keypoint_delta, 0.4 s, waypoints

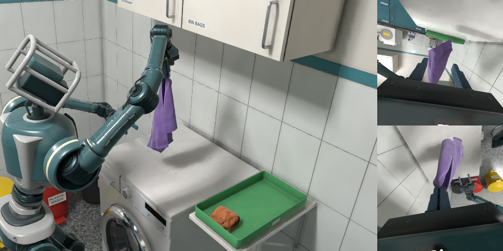R -59 530 1476, 9 92 38, -81 29 -52, 4. L -225 870 1616, 76 16 -63, 64 -1 77, 59. Base. Camera 1854, 3 46 89, 100 -6 0

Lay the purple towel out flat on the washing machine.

R500502500509502493492497508 L500501491504500513510500508 B500500500
